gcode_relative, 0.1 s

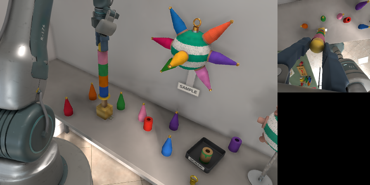R 564 222 410, 1 0 -100, -44 -90 0, 39. Base. Camera -108 -385 799, 70 43 -57, 56 -83 7

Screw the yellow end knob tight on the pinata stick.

G91 G1 X-2.1 Y2.9 Z-0.4 A0.1 B-0.1 C-12.0 S30.1
